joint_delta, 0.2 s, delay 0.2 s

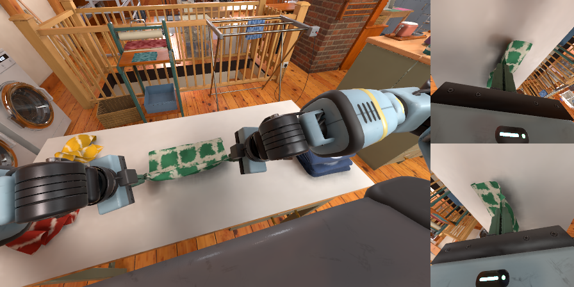R joints 117 51 -99 139 55 -72 9, 427 -142 932, 46 21 -86, -89 12 -45, 2. L joints 106 50 -88 139 53 -79 5, 425 137 929, 47 -20 -86, 88 11 45, 2. Torso joints 414. Base. Head -15 50. Camera 184 -20 1316, 62 -17 -77, -26 -97 0

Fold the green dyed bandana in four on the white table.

R499500500502504498501498 L499498500500507497501503 B500500500
